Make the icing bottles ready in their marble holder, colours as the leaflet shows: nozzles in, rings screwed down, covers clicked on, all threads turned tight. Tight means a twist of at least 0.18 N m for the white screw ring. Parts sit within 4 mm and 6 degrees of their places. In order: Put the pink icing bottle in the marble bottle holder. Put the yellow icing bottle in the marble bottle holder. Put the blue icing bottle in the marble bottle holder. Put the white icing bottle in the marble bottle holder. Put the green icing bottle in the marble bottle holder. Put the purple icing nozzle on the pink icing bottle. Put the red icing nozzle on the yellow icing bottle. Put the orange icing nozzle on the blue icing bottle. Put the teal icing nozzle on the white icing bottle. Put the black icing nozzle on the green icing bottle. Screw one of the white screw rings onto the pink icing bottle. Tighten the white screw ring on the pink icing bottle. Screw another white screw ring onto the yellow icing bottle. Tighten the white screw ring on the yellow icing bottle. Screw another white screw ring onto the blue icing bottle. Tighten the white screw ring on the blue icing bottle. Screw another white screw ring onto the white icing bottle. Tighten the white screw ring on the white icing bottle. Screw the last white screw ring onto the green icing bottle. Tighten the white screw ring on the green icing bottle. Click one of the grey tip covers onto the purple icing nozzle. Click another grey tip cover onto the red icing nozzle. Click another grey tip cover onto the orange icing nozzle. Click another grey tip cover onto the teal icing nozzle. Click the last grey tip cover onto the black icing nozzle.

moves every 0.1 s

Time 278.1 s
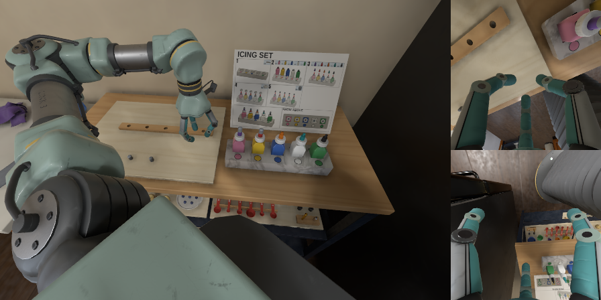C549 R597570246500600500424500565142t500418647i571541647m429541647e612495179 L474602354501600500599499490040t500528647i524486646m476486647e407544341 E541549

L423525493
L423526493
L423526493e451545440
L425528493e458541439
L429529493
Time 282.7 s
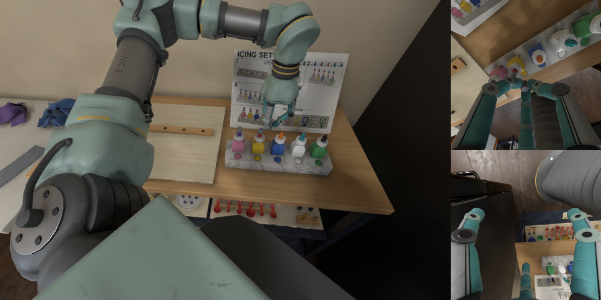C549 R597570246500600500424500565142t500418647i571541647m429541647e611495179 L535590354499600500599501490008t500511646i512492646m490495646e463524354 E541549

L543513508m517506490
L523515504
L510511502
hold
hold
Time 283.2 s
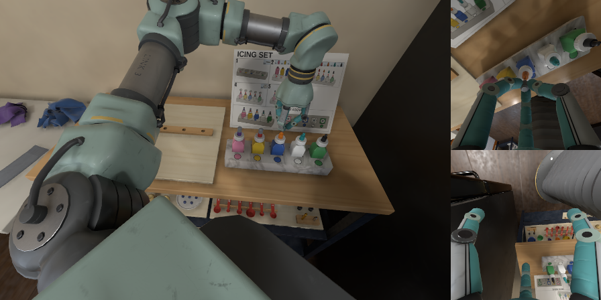C549 R597570246500600500424500565142t500418647i571541647m429541647e611495178 L544594356500600500599500490008t500511646i512492646m491495646e474526354 E541549

hold
hold
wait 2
L498499500
hold
hold
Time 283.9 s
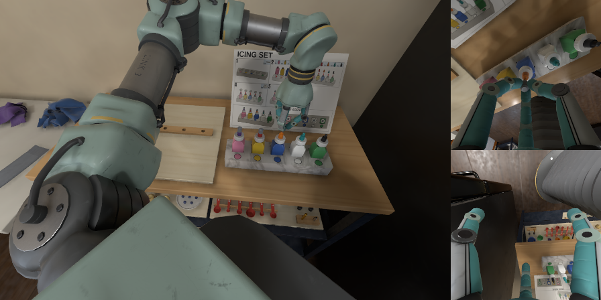C549 R597570246500600500424500565142t500418647i571541647m429541647e611495179 L544594356500600500599500489008t500511646i512492646m491495646e474526354 E541549

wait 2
L499499499t500483490i476515482m525510483
L499502498t500479487i471517477m529513478
L500504498t500478486i471518476m529513477
L500506498
L500507498
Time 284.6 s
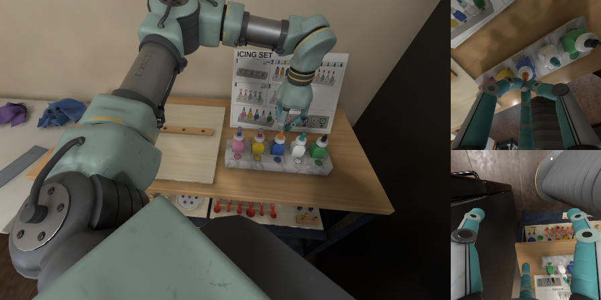C549 R597570246500600500424500565142t500418647i571541647m429541647e611495179 L544595356500600500599500490007t500510645i513493646m491495645e474527354 E541549

L499507498i470517476m528512478
L499507499
L499507499
L499507499
L499507499
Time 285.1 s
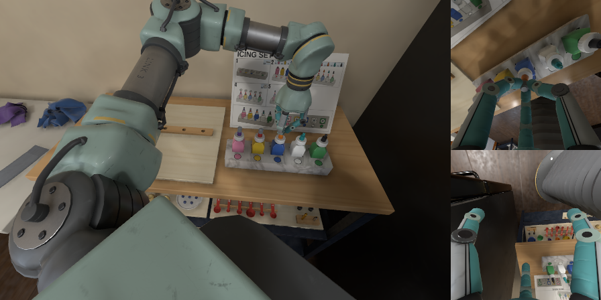C549 R597570246500600500424500565142t500418647i571541647m429541647e611495179 L544598356500600500599500489007t500510645i513493646m492495645e474529355 E541549

L499507499
L499507499
L499508499
L499508500
L498510500t501480487
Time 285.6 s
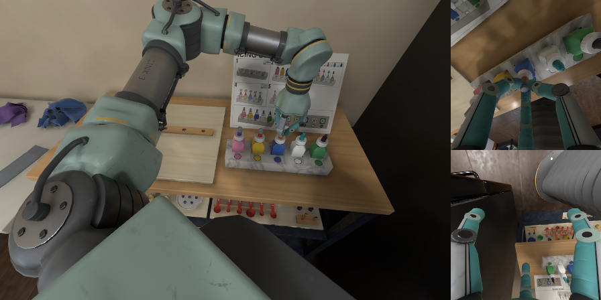C549 R597570246500600500424500565142t500418647i571541647m429541647e611495179 L544600356500600500599500490006t500510645i512493646m492495645e474530355 E541549

L498512500
L498512500
L498509500
L499499500t500479487i472517479m527516478
hold
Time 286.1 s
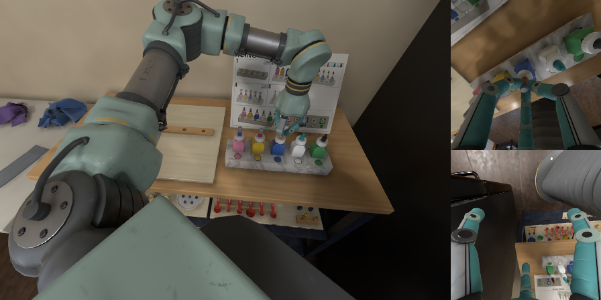C549 R597570246500600500424500565142t500418647i571541647m429541647e612495180 L544601356500600500599500490006t500510645i513492645m492496645e475531356 E541549

hold
hold
hold
hold
Lt500488493i483510490m517508489
L498500500t500499499i498501499m502501499
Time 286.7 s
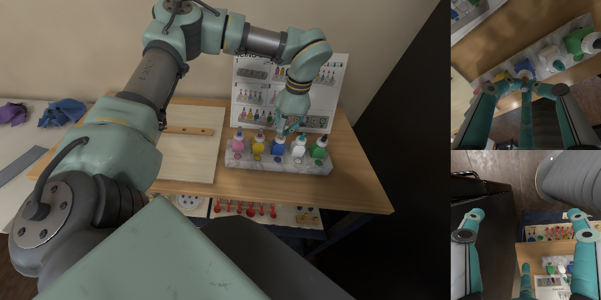C549 R597570246500600500424500565142t500418647i571541647m429541647e611495179 L544601356500600500599500490007t500510645i512492645m491496645e474530355 E541549

L498499500t500501500i501499500m499499500
L498496500t500502500i502499500m498499500
L496482499t500503500i503499500m498499500
L490467499t500508500i506497500m493496500
L473459499t500515500i512494500m487492500
L453462498t500513501i509495501m489492501
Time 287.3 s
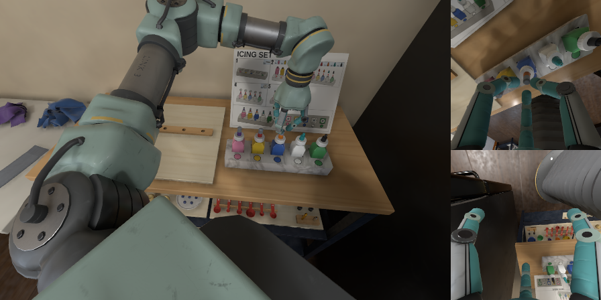C549 R597570246500600500424500565142t500418647i571541647m429541647e611495178 L542594355500600500599500490024t500520646i519489646m484492645e471526354 E541549

L435477498t500508501i505497501
L424493498
L421506499
L420513498
L420516498
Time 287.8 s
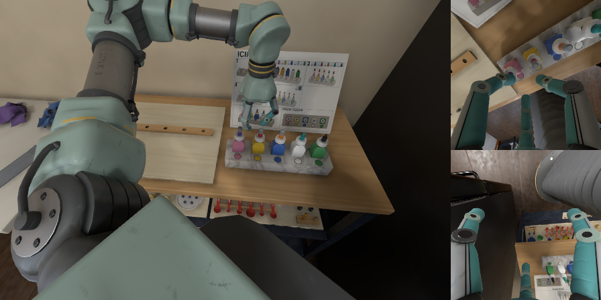C549 R597570246500600500424500565142t500418647i571541647m429541647e611495179 L517590355501600500599500490039t500528647i524486647m476486646e446526354 E541549

L420518497
L420518497
L420518497
L421518497
L421518497
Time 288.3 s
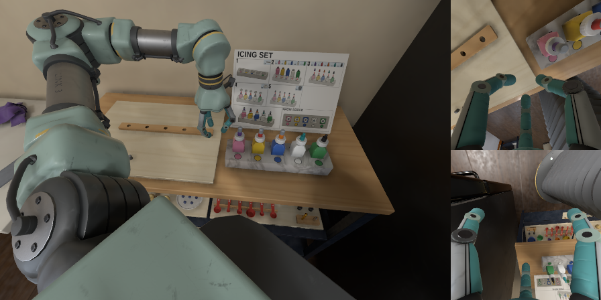C549 R597570246500600500424500565142t500418647i571541647m429541647e612495179 L487597355501600500599499490039t500528647i524486647m476486646e417536346 E541549

L421519497
L421519497
L421519497
L421519496
L421518497e456553443
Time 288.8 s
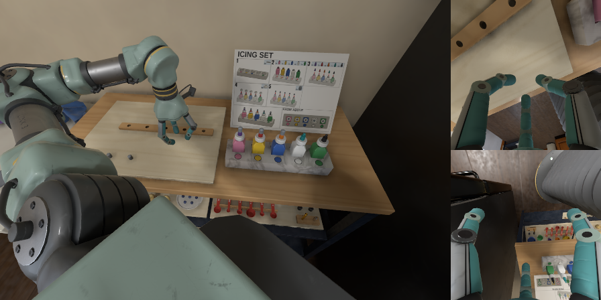C549 R597570246500600500424500565142t500418647i571541647m429541647e612495179 L458605355501600500599499489039t500528647i524486647m476486646e393555329 E541549

L421518497e461544441
L421518497e467536441
L421519497e470520442
L422521497e473510443
L426523497e478504449
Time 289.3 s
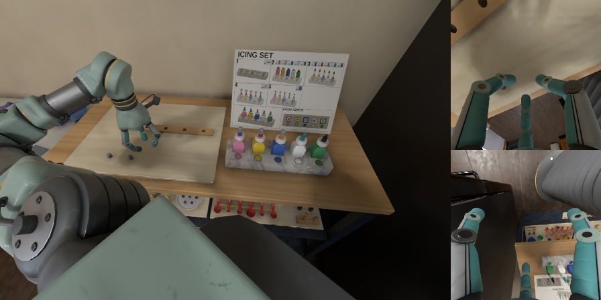C549 R597570246500600500424500565142t500418647i571541647m429541647e612495179 L429612354501600500599499489039t500528647i524486647m476486646e379569307 E541549

L439525497e484505458
L455525498e491508471
L473519498
hold
hold
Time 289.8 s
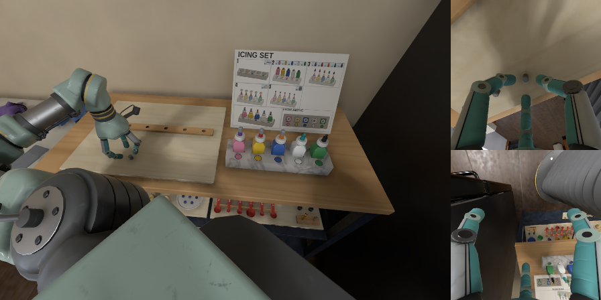C549 R598570246500600500424500565142t500418647i571541647m429541647e612495179 L412621354500600500599500489039t500528647i524486647m476486646e375571295 E541549

hold
hold
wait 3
L501498498
hold
hold
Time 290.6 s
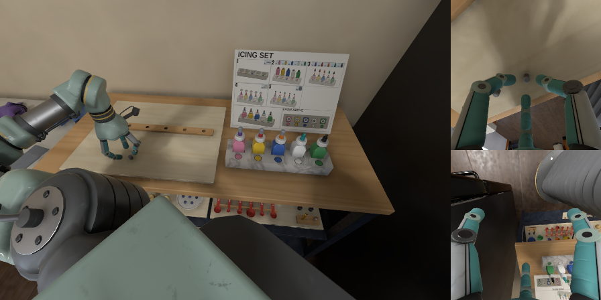C549 R598570246500600500424500565142t500418647i571541647m429541647e612495179 L412621354500600500599500489039t500528647i524486647m476486646e375571295 E541549

L501498499
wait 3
L500504499t500496500i497503500m503502500
L501509498t500495500i496503500m504502500
L500515498t500495500i496503500m504502500
L500517499t500495500i495503500m504502500
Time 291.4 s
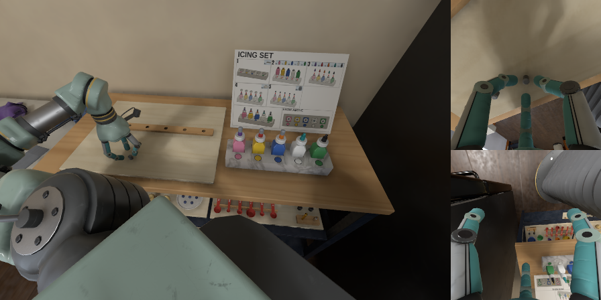C549 R598570246500600500424500565142t500418647i571541647m429541647e612495179 L412624354500600500599500489031t500523647i521488647m479488647e375572295 E541549

L500516499t500495500i496502500m504502500
L500511499t500495500i495503500m504503500
Lt500495500i495503500m504503500
L500502499t500495500i495503500m504503500
Lt500495500i495503500m504502500
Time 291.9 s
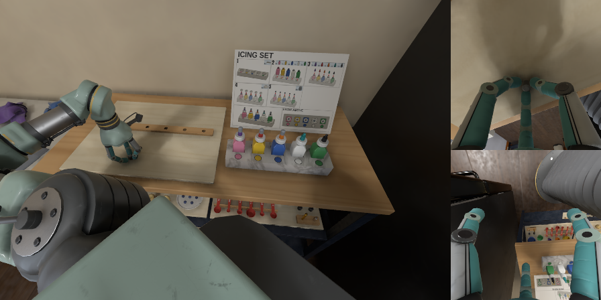C549 R598570246500600500424500565142t500418647i571541647m429541647e612495179 L412628354500600500599500489017t500516647i514492647m485491647e376573294 E541549

Lt500495500i495503500m505502500
Lt500495500i495503500m505502500
L502497498t500499499i498501499m502501499
L512487497t500495497i492505495m508505495e502499507
L525475495t500490494i485509490m514509491e503494514
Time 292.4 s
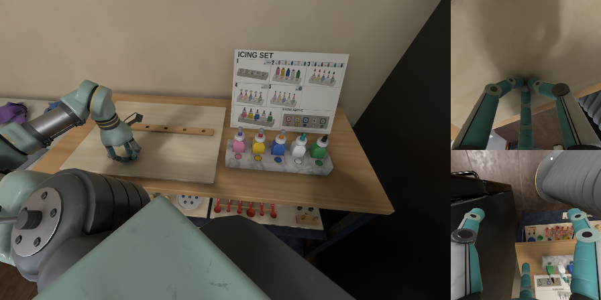C549 R598570246500600500424500565142t500418647i571541647m429541647e612495179 L413628354500600500599500490011t500513647i511494647m487493647e376573294 E541549

L544468494t500486493i482510488m518510489e507492526
L559467491t500487493e512490537
L570471490i483507490e517487547
L576474489m517510489e522485554
L578476490
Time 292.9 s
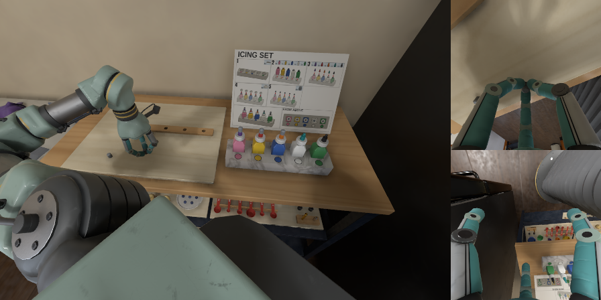C549 R598570246500600500424500565142t500418647i571541647m429541647e612495179 L433617352500600500599500489008t500511646i510495646m488493646e380570307 E541549

L578477491m517511489
L577477491
L578478492
L578478492
L579478494e565440559
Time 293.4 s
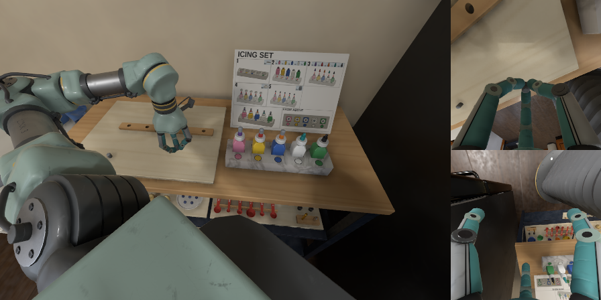C549 R597570246500600500424501565142t500418647i571541647m429541647e612495179 L462609349499600500599501489008t500511646i510495646m488493646e395554331 E541549

L580479495
L581479496
L582480497
L582479498
L581479500
